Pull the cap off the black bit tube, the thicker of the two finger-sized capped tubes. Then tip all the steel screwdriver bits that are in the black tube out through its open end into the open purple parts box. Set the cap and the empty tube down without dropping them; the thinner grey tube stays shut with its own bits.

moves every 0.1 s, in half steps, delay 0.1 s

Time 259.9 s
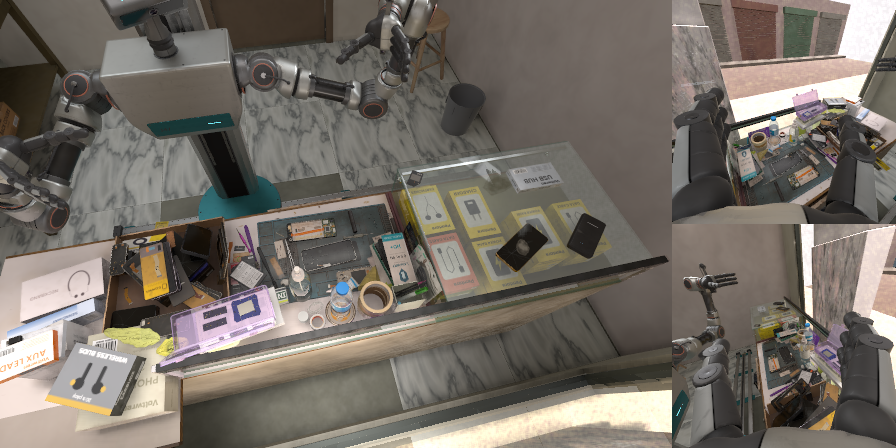C561 R372628354600507495494508401126t500425645i523574647m500574647r477574647e295706374 L523621423472507404404506528126t500576645i523426647m500426647r477426647e535699486

hold
Li500498499r500498499
Li500490495r500490495
Li500486493r500486493
Li500481489r500481489
Li500485491r500485491
Li500488492r500488492
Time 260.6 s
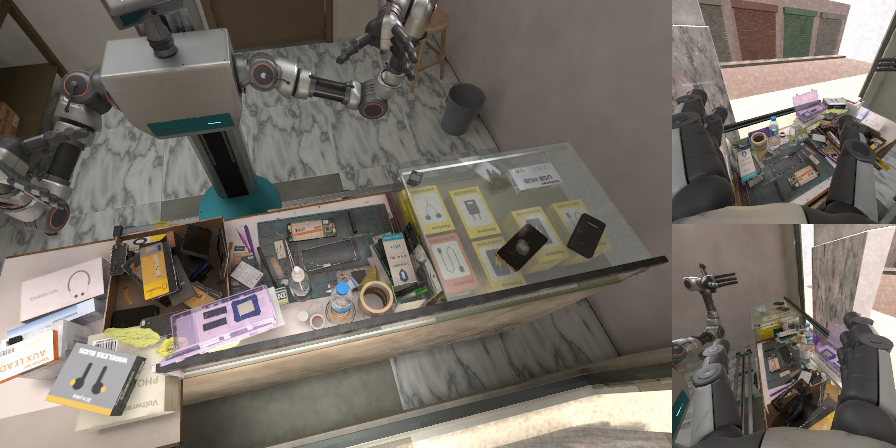C561 R372628354600507495494508401126t500425645i523574647m500574647r477574647e295706374 L523621423472507404404506528126t500576645i523409638m500426647r477409638e535699486

Li500491493r500491493
hold
hold
Ri500503499r500503499
Ri500511495r500511495
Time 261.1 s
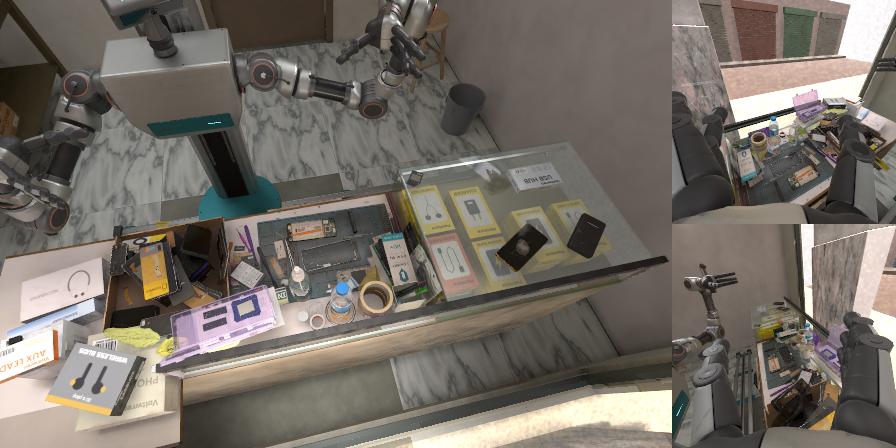C561 R372628354600507495494508401126t500425645i523574647m500574647r477574647e295706374 L523621423472507404404506528126t500576645i523398630m500426647r477398630e535699486

Ri500520489r500520489
Ri500519489r500519489
Ri500516489r500516489
Ri500511491r500511491
Ri500507494r500507494
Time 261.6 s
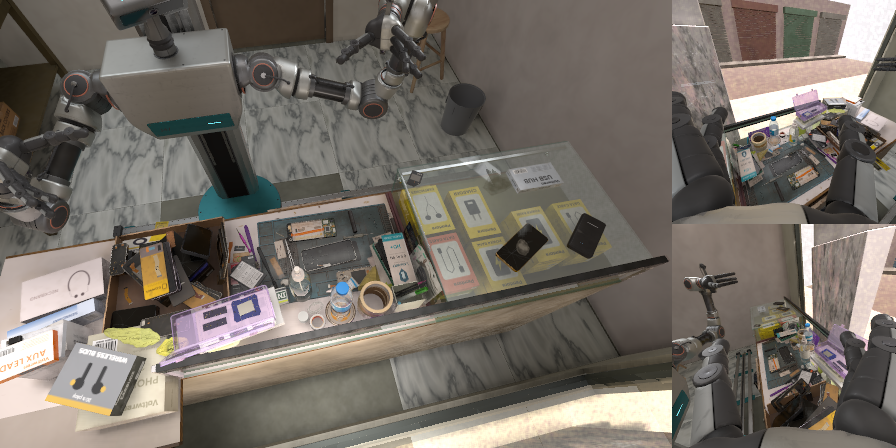C561 R372628354600507495494508401126t500424645i523597634m500574647r477597634e295706374 L523621423472507404404506528126t500576645i523398629m500426647r477398629e535699486

hold
hold
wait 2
R500502500e500500504 L500502500e496502495
Re499500507 Le495502493
Re497498508 Le493500492
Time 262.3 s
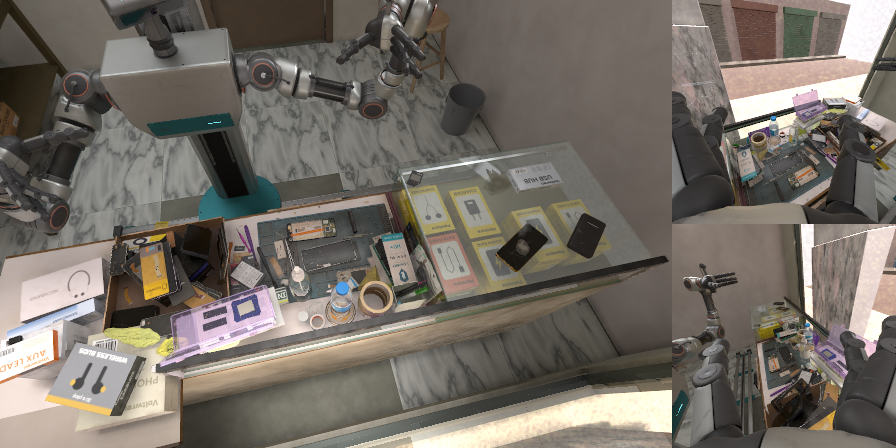C561 R372628354600507495494508401126t500424645i523602629m500574647r477602629e295706374 L523621423472507404404506528126t500576645i523398629m500426647r477398629e534700486

Re496498510 Le493500492
Re496498510 Le492500490
Re496498512 Le490500491
Re497496514 Le487500490
Re496496517 Le485498491
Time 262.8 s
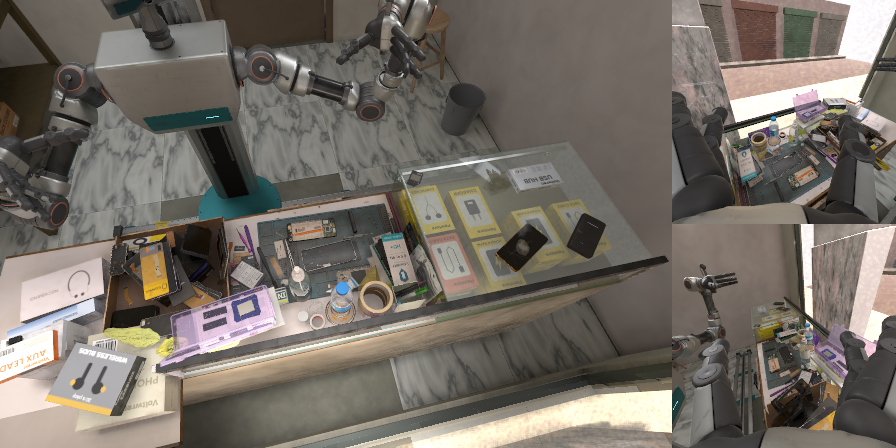C561 R372628354600507494494508401126t500424645i523602629m500574647r477602629e294705377 L523621423472507404404506528126t500576645i523398629m500426647r477398629e532700483

Re495494519 Le484498492
Re496494521 Le481498491
Re496494521 Le479498491
Re496492521 Le480498493
Re494492522 Le480496493
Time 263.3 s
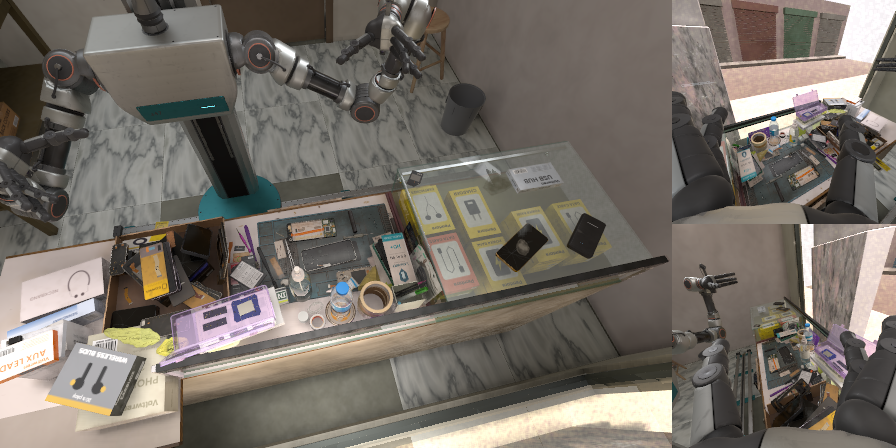C561 R372628354600507494494508401126t500424645i523602629m500574647r477602629e293703382 L523621423472507404404506528126t500576645i523398629m500426647r477398629e527699480

Re496490523 Le478496494
Re497490525 Le477494496
Re495490526 Le475494497
Re495488526 Le475494497
Re497488525 Le475492497
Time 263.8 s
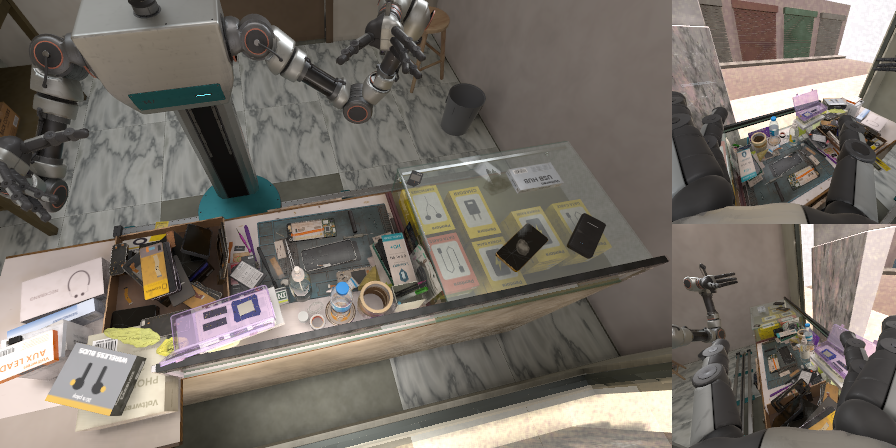C561 R372628354600507494494508401126t500424645i523602629m500574647r477602629e292701389 L523621423472507404404506528126t500576645i523398629m500426647r477398629e521698479

Re497488525 Le475492497
Re497486525 Le474492500
Re497484525 Le474490500
Re498484527 Le474490500
R500500500e498486522 Le477490501
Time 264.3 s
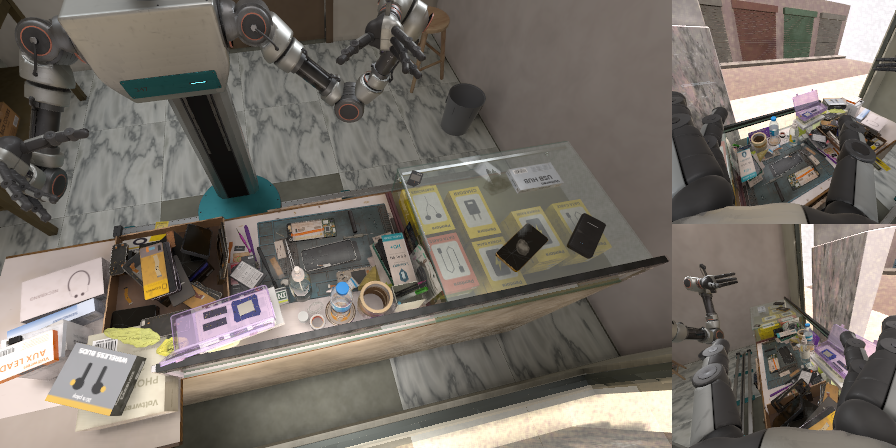C561 R372628354600507495494508401126t500424645i523602629m500574647r477602629e291697396 L523621424472507404404506528126t500576645i523398629m500426647r477398629e514696478

Re499488518 L500498500e481490501
Re499490513 Le486492502
Re499492509 Le489494500
R500498500e499494507 Le492496501
Re500494504
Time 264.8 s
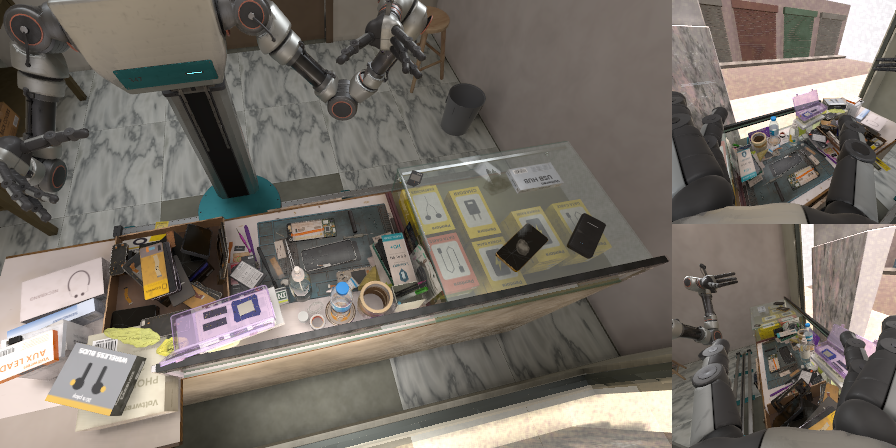C561 R372628354600507495494508401126t500424645i523602629m500574647r477602629e291694401 L523621424472507404404506528126t500576645i523398629m500426647r477398629e509694478

hold
hold
hold
B500502500
B500509500
B500518500
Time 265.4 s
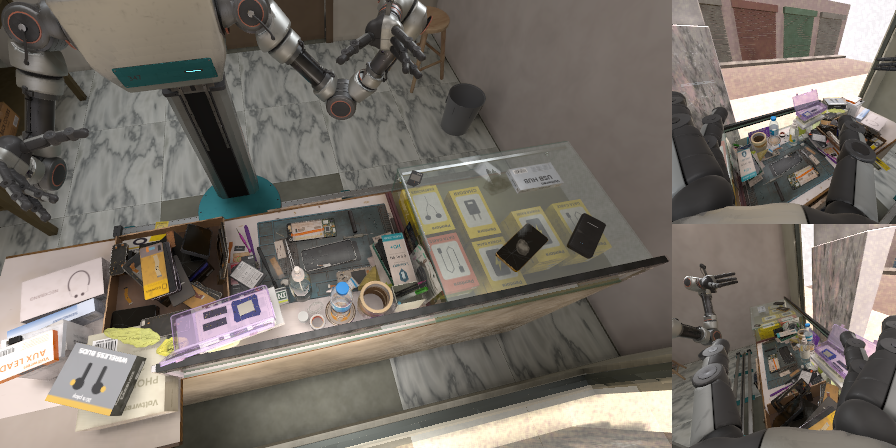C561 R372628354600507495494508401126t500424645i523602629m500574647r477602629e291694401 L523621423472507404404506528126t500576645i523398629m500426647r477398629e508694479

B500527500
B500535499
B500543499
B500550499
B500555499
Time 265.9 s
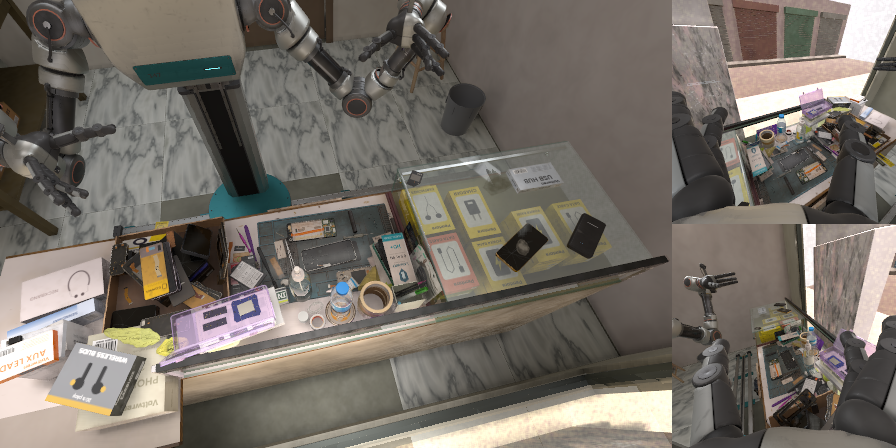C561 R388628358600507494494508401126t500424645i523602629m500574647r477602629e306694405 L539621427472507404404506528126t500576645i523398629m500426647r477398629e524694482

B500560499
B499564499
B499567499
B500568499
B500569499
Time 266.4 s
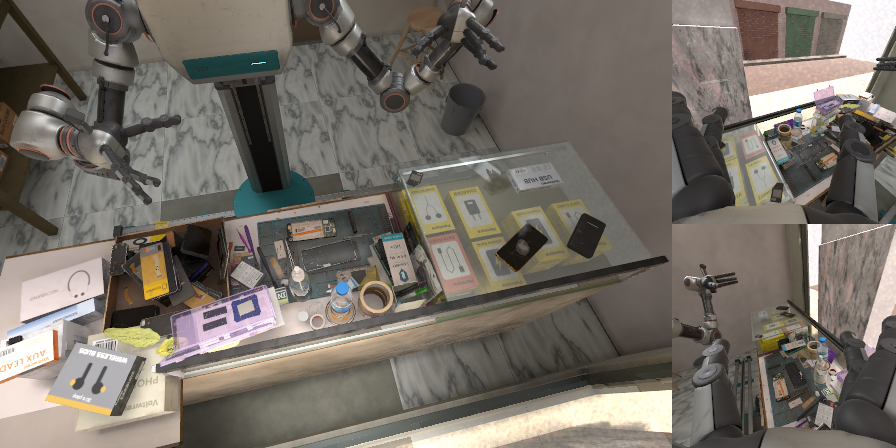C561 R420628365600507494493508401126t500424645i523602629m500574647r477602629e339694412 L571621433472507404404506529126t500576645i523398629m500426647r477398629e556694488

B499568499
B499566499
B500563500
B500559500
B499553499
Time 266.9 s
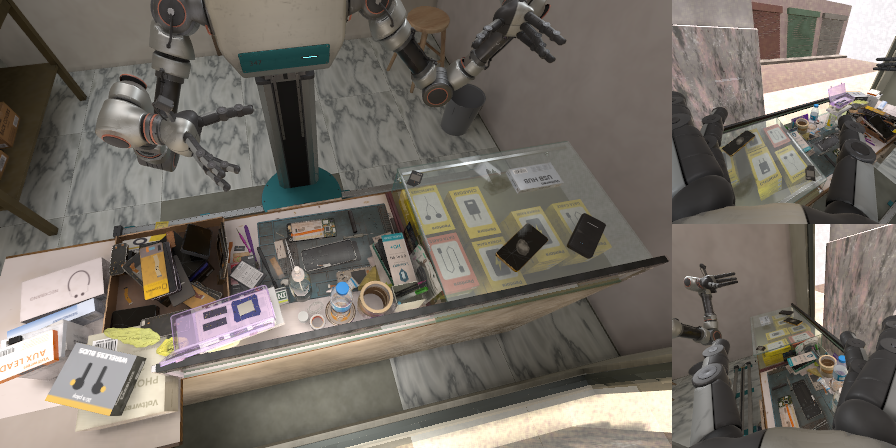C561 R456627373600507494493508401126t500424645i523602629m500574647r477602629e375694420 L608621441471507404404506529126t500576645i523398629m500426647r477398629e593694496

B499547499
B500540499
B500533499
B500525500
B500516500
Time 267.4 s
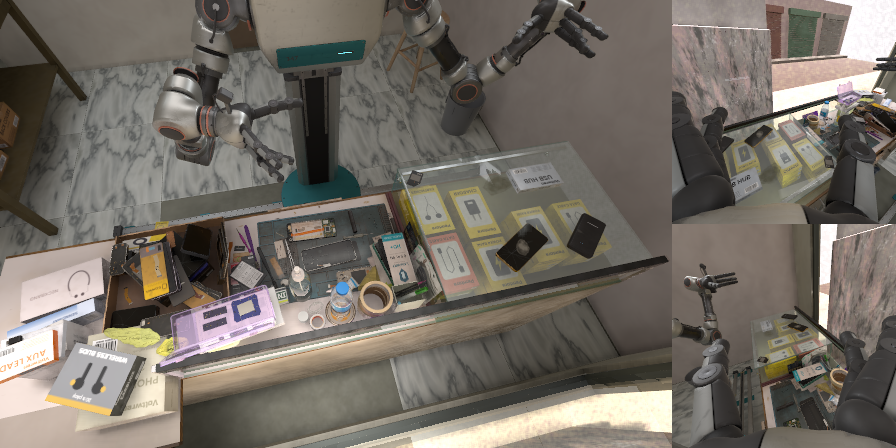C561 R482627378600507493493508401126t500424645i523602629m500574647r477602629e401694426 L633621445471507405405505529126t500576645i523398629m500426647r477398629e619694501

B499507500
hold
hold
hold
hold
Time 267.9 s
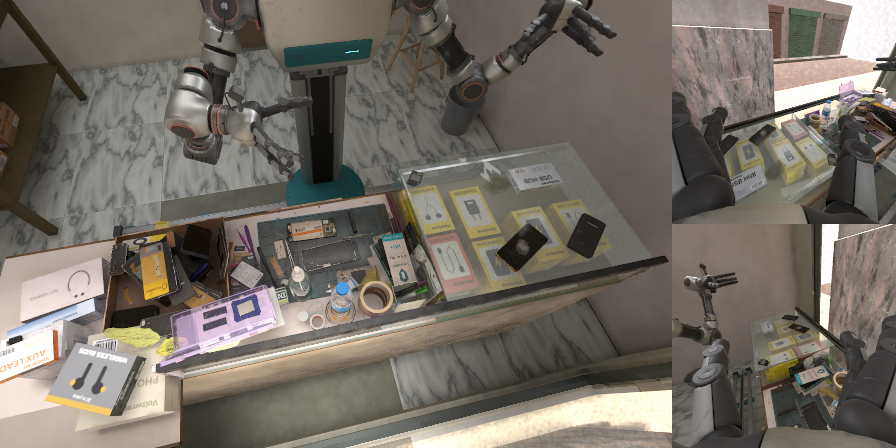C561 R484627379600507493493508401126t500424645i523602629m500574647r477602629e403694427 L635621446471507405405506529126t500576645i523398629m500426647r477398629e621694501

hold
hold
hold
hold
hold
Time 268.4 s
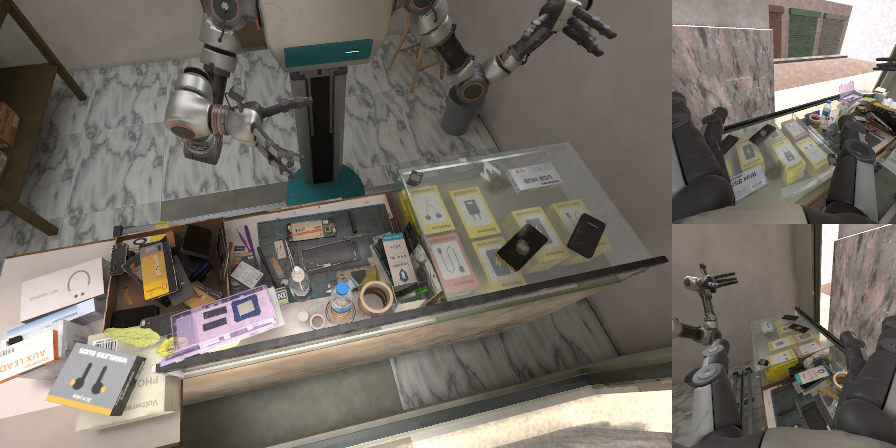C561 R484627379600507493493508401126t500424645i523602629m500574647r477602629e403694427 L636621446471507405405506529126t500576645i523398629m500426647r477398629e621694501

R500504500501502502500t500502500m500499500 L491508493502500499500t500498500m500502500e497506519
R500508500t500507500m500493500 L478516483506498500500t500493500m500507500e491510536
R497516499503506503500t500512500m500488500 L459530469511498500500t500488500m500512500e481518527
R497522497507510506500t500511500m500489500 L441544457513498499500t500489500m500511500
R496528495507512508500t500509499m500490499 L433554447516496498500t500491500m500511500
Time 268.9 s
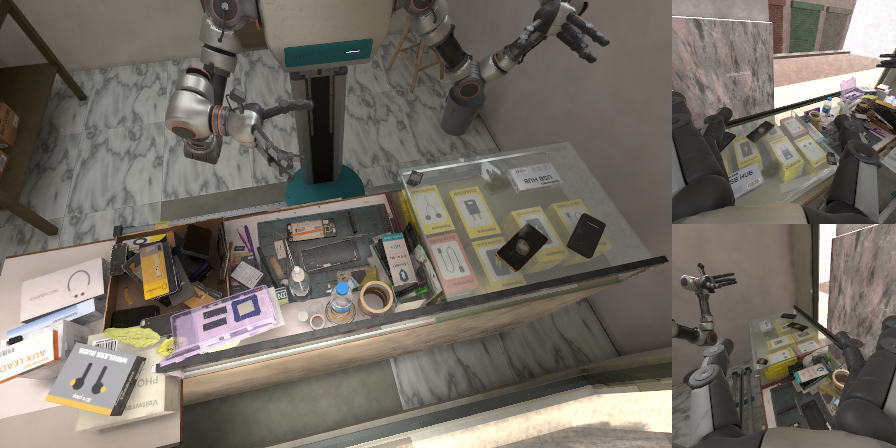C561 R484629379599509491490509401117t500431646i523602629m500566647r477602629e402694428 L631625442472511405404505529117t500569646i523398629m500434647r477398629e619696506

R496532495506512510500t500507499m500489499 L430556445516496498500t500493500m500511500
R496534495506514510500t500506500m500489500 L428556445516496498500t500494500m500511500
R497534497508514510500t500506500m500488500 L428554445518496497500t500494499m500511500
R498534496508514510500t500507500m500488495 L425556444518496497500t500493499m500511496e479514491
R498534494508514510500t500508500m500488491 L425558444519496499500t500492499m500511491e479514485
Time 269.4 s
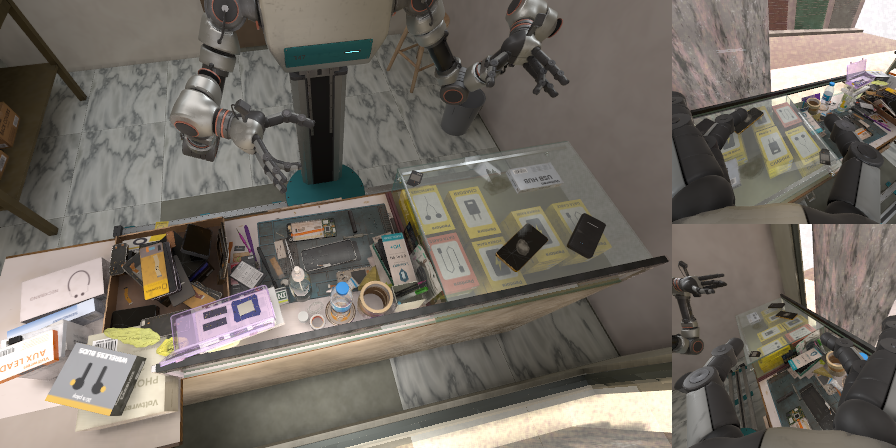C561 R483638377596518480477515404089t500442645i523602629m500549647r477602629e399697433 L611640427476527407403503525089t500557646i523398629m500451647r477398629e611702507

R495534493508512510500t500509500m500487485 L426556446519496499500t500492500m500512486e482510482
R496534495506512510500t500509498m500489489 L425556449518496497500t500491498m500512488e486508477
R497534497506514510500t500509495m500490494 L424558451520496496500t500491495m500511493e489506472
R498534496508514510500t500510491m500492498 L423558454521496498500t500490491m500510497e487504464
R498532494508514510500t500510488 L420558457523496497500t500491489m500506499e482504456
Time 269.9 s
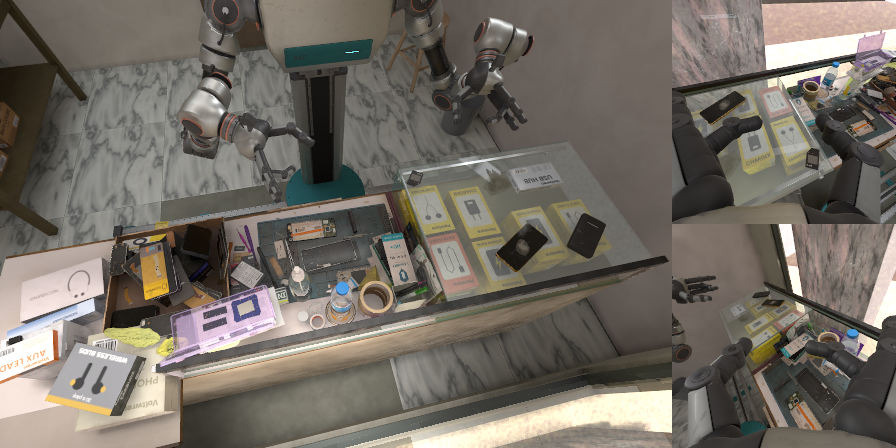C561 R482648376591528470464519409056t500455644i523602629m500529631r477602629e398699437 L591656413481543412402501521057t500545643i523398629m500471632r477398629e605705502

R498534494508514510500t500512488 L419560460523494497500t500488488m500505499e482502451
R496534495508514510500t500510492 L416558463523494497500t500490492e504488453
R496534495508512510500t500507496 L415558468525496498500t500492496m500502500e529472449
R498534494506512510500t500506499 L417560471527496498500t500494499e531464440
R498534494506514510500t500495504m500497499 L415562472526494496500t500495500e521464429
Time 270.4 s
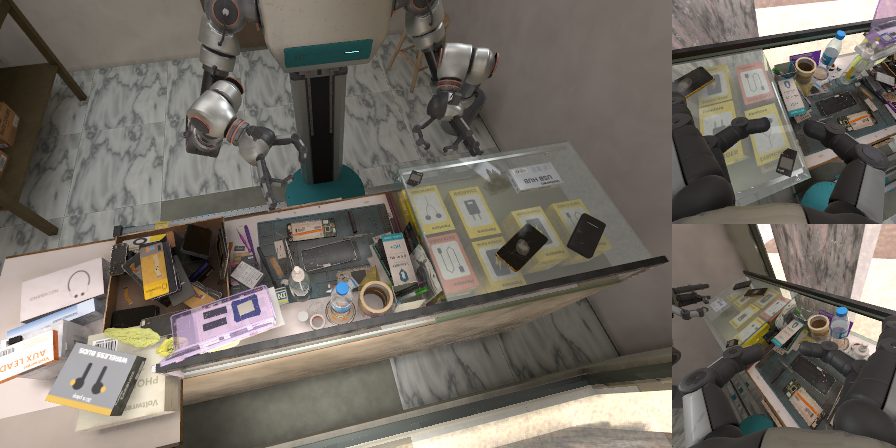C561 R481658374584539461451522416035t500471629i523602629m500524631r477602629e398701440 L568673402487561422401499516033t500529629i523398629m500478630r477398629e605703489

R498534494508514510500t500503501m500499500 L415562472526494496500t500495500m500502499e508464419
R496534495508514510500 L415562472527494498500t500494499i500504503m500506498r500504503e495466414
R496534495508514510500m500501500 L415562472527494498500t500501500i500499500m500501500r500499500e483466412
R498534496508514510500 L415560472525496498500t500500501m500498501e475464413
R498532494508512510500 L416560474525496498500e468464416
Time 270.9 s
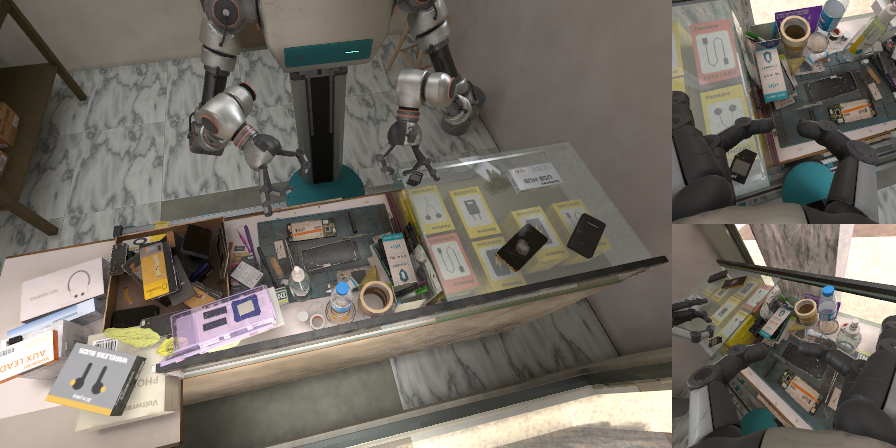C561 R480667372574549454438523425030t500474630i523602629m500522631r477602629e400703442 L544690395494579438400499510023t500523628i523400631m500482630r477400631e605694468

R498532494508512510500 L418564475527494498500t500499500e460462419
R498534494506514510500 L427570476529490497500e459460426
R496534495506514510500 L440576479532488498500e458462435
R498534496508514510500 L456578483533486497500e465464445
R498534494508514510500 L473580487533484497500e470466454
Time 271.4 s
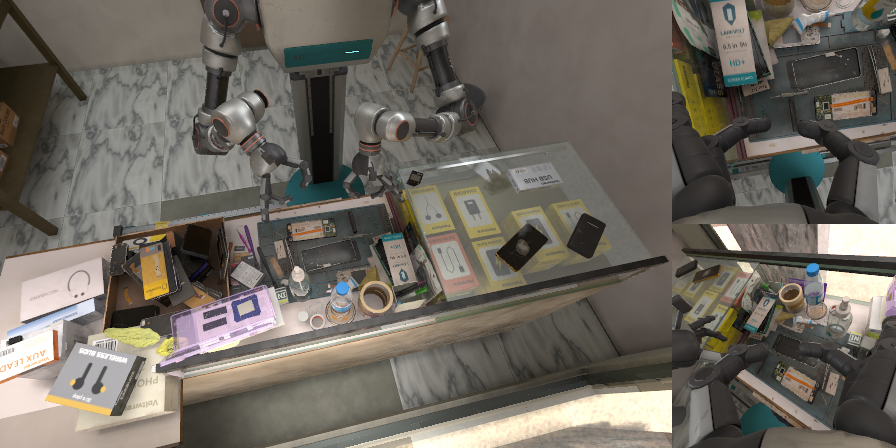C561 R479677371563559449427522435030t500475629i523602629m500523630r477602629e403705443 L524709389501592461400501501027t500523629i523398629m500479631r477398629e594684447

R498534494508514510500 L488580492533482497500e475472465
R498534496508512510500 L494580496531480496500e473478472
R498530496506512510500 L498576496529482497500e472486479
R498526496506510508500 L501568497527484498500
R498518496504506505500 L501550497519488499500
